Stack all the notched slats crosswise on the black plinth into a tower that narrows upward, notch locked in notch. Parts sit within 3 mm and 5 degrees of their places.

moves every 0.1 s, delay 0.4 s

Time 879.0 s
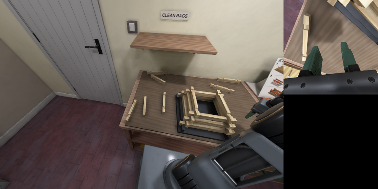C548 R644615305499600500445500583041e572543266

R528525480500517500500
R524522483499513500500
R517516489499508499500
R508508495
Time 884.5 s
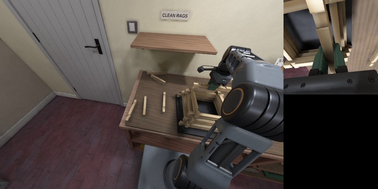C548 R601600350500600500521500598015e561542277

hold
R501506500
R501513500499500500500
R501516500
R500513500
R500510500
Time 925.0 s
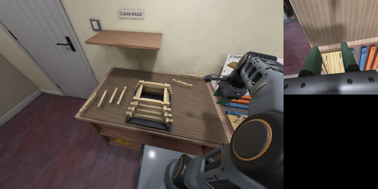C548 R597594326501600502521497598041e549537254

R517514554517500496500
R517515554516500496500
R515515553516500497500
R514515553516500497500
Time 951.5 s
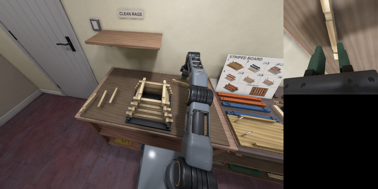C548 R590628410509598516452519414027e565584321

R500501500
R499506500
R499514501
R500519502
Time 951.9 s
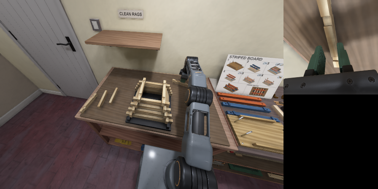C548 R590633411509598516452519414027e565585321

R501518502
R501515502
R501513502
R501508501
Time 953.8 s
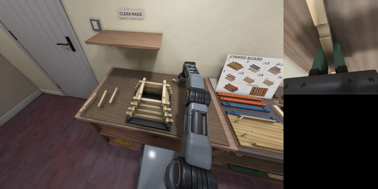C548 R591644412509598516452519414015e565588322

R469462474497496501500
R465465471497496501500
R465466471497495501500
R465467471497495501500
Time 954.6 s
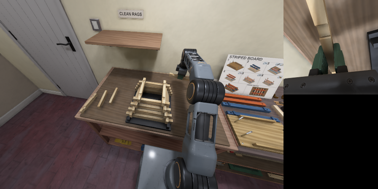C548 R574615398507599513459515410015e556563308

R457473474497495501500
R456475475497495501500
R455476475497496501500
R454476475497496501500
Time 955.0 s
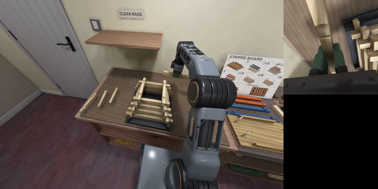C548 R558602386504600509465510407015e550552297

R454478476496495502500
R457486477497496502500
R461497480497496501500
R474512486498497501500
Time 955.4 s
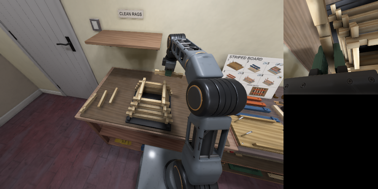C548 R540591375503600506471506405015e544546288

R487522494498498501500
R497518498
R499509500
hold
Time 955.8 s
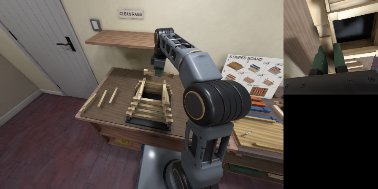C548 R523586366502600502477502403015e540544283

hold
R500506500500499500500
R501512499
R501514499
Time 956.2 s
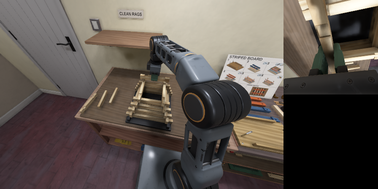C548 R519592364501600500478500402015e539543282

R501512500
R500510500
R500508500
R500504500
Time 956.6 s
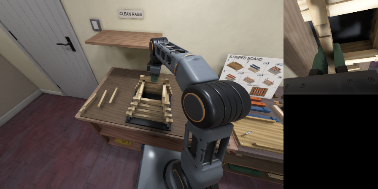C548 R519595364501600500479500402015e539543282

hold
hold
R500501500500500500517
hold
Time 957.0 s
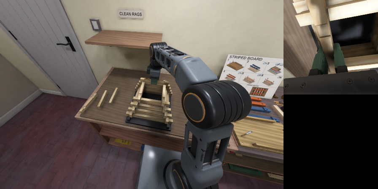C548 R520599363501600500479500402015e539543282

hold
hold
hold
R500499500
R499492500
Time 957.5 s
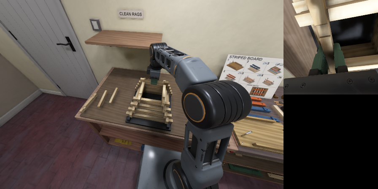C548 R520599364501600500479500402020e539543282

R498479500
R489470499500497501500
R475469498501491503500
R460478497502486504500
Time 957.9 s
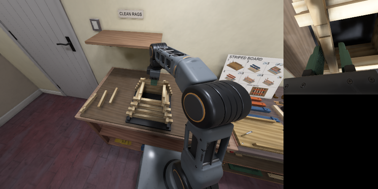C548 R519599363501600500479500402032e539543282

R450492496503483505500
R445503495503482506500
R443507495503482506500
R443507495504482506500
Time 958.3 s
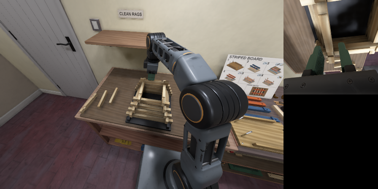C548 R512588363498600501487501401032e538544282

R442507496504482506500
R443509495505482506500
R443510496505482506500
R444511495506482506500
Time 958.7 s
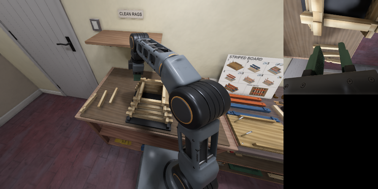C548 R489588361490599504513505401032e532545283

R444513496506483506500
R445515496507483506500
R445517496507483505500
R446518496507483505500
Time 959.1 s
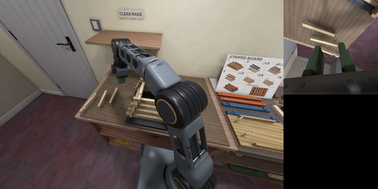C548 R466592359481598506537513408032e524549286

R446519496508483505500
R447520497508483505500
R447521497509483505500
R451526498509483505500
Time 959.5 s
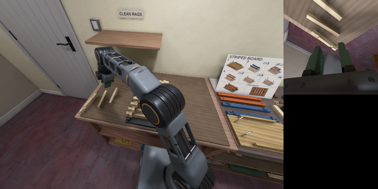C548 R442598357472595509558525422032e514555289

R455533498509483505500
R463541500509484505500
R472546501510485505500
R481545502509487504500
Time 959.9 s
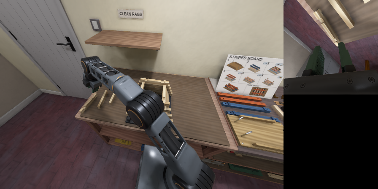C548 R420607356463592512573537442032e502565293

R488539503507490503500
R494528503505494502500
R498513502
R500502501
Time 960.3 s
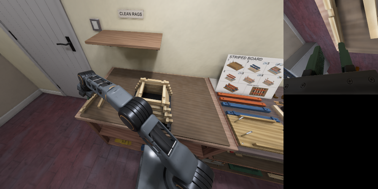C548 R406624355454588514581548465032e494576295

hold
hold
R501508500
R500516500
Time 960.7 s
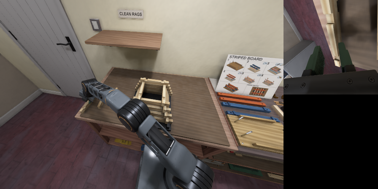C548 R403633356451586515582551475032e492579295

R497520501
R495517502
R494513502
R495510502
R497506501
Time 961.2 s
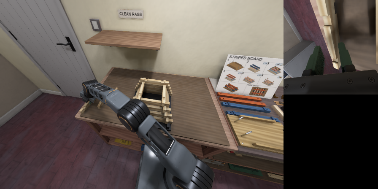C548 R403636356451586515582551474032e492580296

hold
hold
R500500500500500500468
hold
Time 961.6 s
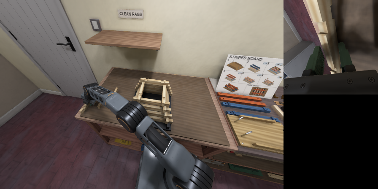C548 R401642357451586515582551474032e490585297

hold
hold
hold
R500500500
R500498500
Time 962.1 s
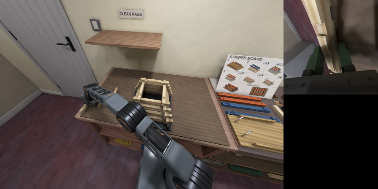C548 R401643357451586515582551474029e490586297

R500487500
R501472500500501500500
R506459499499505498500
R511453498499509497500
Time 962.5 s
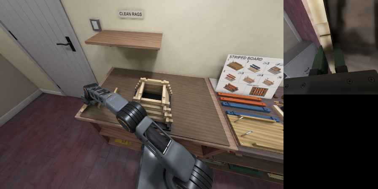C548 R401643357451586515582551474015e490586297

R519452497498513496500
R528454496498515495500
R538463494497517494500
R545471492496517494500
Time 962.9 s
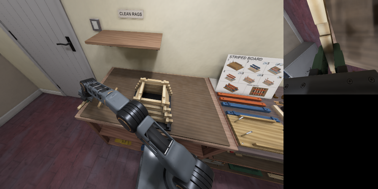C548 R402631357453587517582550470015e491582296

R550477491496517494500
R553479491496517494500
R553481491496517495500
R553481490495517495500
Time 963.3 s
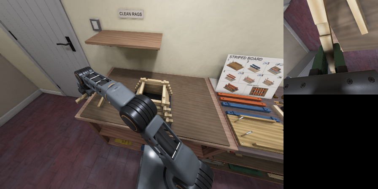C548 R415614355464590523576543451015e497569291

R554481490494517495500
R553481490494517496500
R553482490495517496500
R553482489495517496500
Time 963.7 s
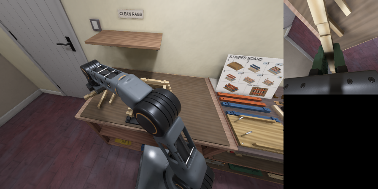C548 R436605351476594526564535432015e510554283

R553482489494517496500
R553481490493517497500
R553481489493518498500
R552482489494517498500
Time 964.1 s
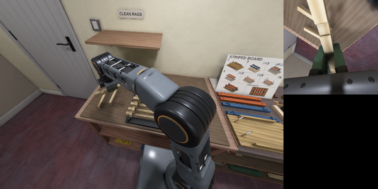C548 R458597346487596523547527416015e522545276

R552482489494517498500
R552482489493517498500
R552482489493517499500
R551486489493517499500
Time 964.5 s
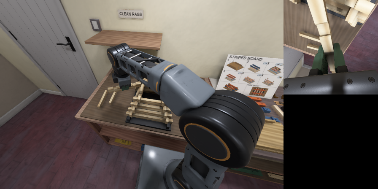C548 R480589342495598517525518405015e533540268

R543501491493516500500
R533519493494515500500
R520528496495512500500
R509527497497509500500
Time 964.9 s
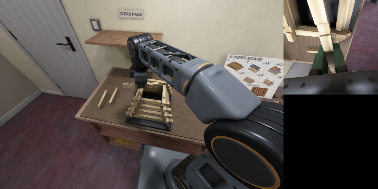C548 R501581337500600509501509400015e541537260

R502517499498505500500
R500507500
hold
R500500500
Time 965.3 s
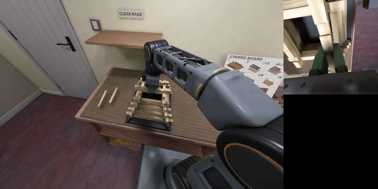C548 R513589334501600501482501402015e544537256

R500500500
R501506501
R500512502
R500514501
R500512500
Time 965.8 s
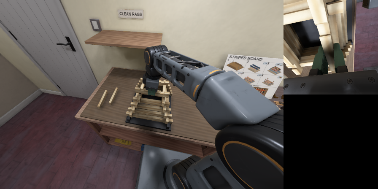C548 R513592334501600500479500402015e544537256

R500510500
R500508500
R500505500
hold
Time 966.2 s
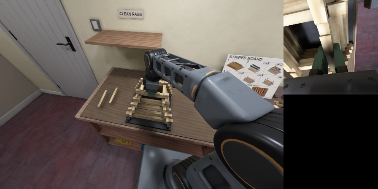C548 R513596335501600500479500402015e544537257

hold
R500501500500500500526
hold
hold
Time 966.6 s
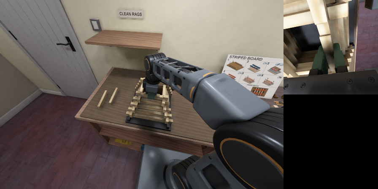C548 R513599335501600500479500402015e544537257

hold
hold
hold
hold
hold
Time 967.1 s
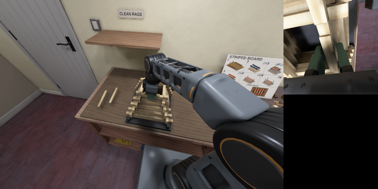C548 R513599335501600500479500402031e544537257

R500492501501501500500
R499478501501503500500
R496465502502507500500
R491459505502513500500
R482466510503518500500
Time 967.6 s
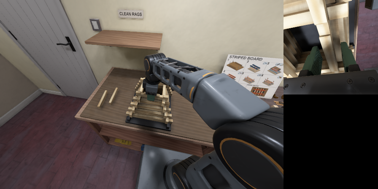C548 R513599335501600500479500402041e544537257

R471482515503520500500
R463499519503520500500
R461512521503519501500
R462519521504519501500
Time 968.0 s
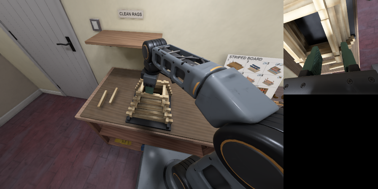C548 R511585336501600503465503406041e544537257

R462522521504519502500
R462523520504519502500
R463524520504519502500
R464526519504519502500
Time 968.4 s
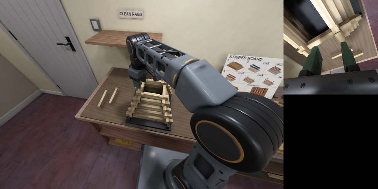C548 R496585344502600507440507420041e538539266

R464527519504519503500
R465527519504519503500
R466528519504519503500
R466529519504519503500
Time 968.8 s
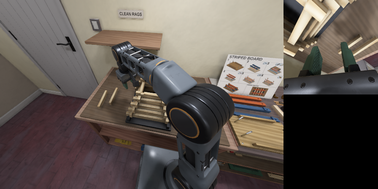C548 R480594353503599512421510440041e529543277

R465529518504519503500
R465528518504519503500
R466528518504519504500
R469531518504519504500
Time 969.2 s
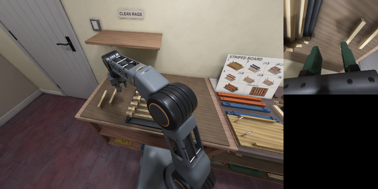C548 R466606360504599517407509465041e519550286

R473535517505519504500
R480537514504517504500
R490536510503513504500
R497527507503508503500
